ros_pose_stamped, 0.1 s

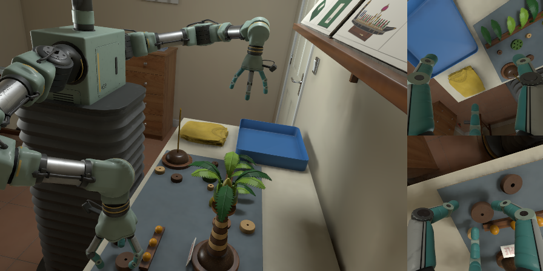R 327 -430 48, 0 0 -100, 71 71 0, 68, tips 0 -42 146, 36 21 146, -36 21 146. L 581 254 320, 0 0 -100, 0 -100 0, 142, tips 0 82 147, 71 -41 147, -71 -41 147. Base. Camera 571 -909 648, -12 89 -43, 98 18 10
right_pose: {position: {x: 0.3270, y: -0.4298, z: 0.0477}, orientation: {x: 0.382, y: 0.924, z: -0.002, w: 0.000}}
right_gripper: {position: 0.0678}
right_thumb: {thumb_x: 0.0000, thumb_y: -0.0422, thumb_z: 0.1463}
right_index: {index_x: 0.0359, index_y: 0.0212, index_z: 0.1463}
right_middle: {middle_x: -0.0362, middle_y: 0.0208, middle_z: 0.1463}
left_pose: {position: {x: 0.5812, y: 0.2537, z: 0.3199}, orientation: {x: -1.000, y: 0.000, z: 0.000, w: 0.000}}
left_gripper: {position: 0.1421}
left_thumb: {thumb_x: 0.0000, thumb_y: 0.0820, thumb_z: 0.1466}
left_index: {index_x: 0.0711, index_y: -0.0411, index_z: 0.1465}
left_middle: {middle_x: -0.0711, middle_y: -0.0410, middle_z: 0.1465}
base: {forward: 0.0000, left: 0.0000, turn_left: 0.000}

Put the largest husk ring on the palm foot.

right_pose: {position: {x: 0.3279, y: -0.4293, z: 0.0281}, orientation: {x: 0.382, y: 0.924, z: -0.003, w: 0.002}}
right_gripper: {position: 0.0579}
right_thumb: {thumb_x: 0.0000, thumb_y: -0.0342, thumb_z: 0.1463}
right_index: {index_x: 0.0289, index_y: 0.0172, index_z: 0.1463}
right_middle: {middle_x: -0.0292, middle_y: 0.0168, middle_z: 0.1463}
left_pose: {position: {x: 0.5817, y: 0.2536, z: 0.3196}, orientation: {x: -1.000, y: 0.000, z: 0.001, w: 0.000}}
base: {forward: 0.0001, left: -0.0001, turn_left: 0.000}
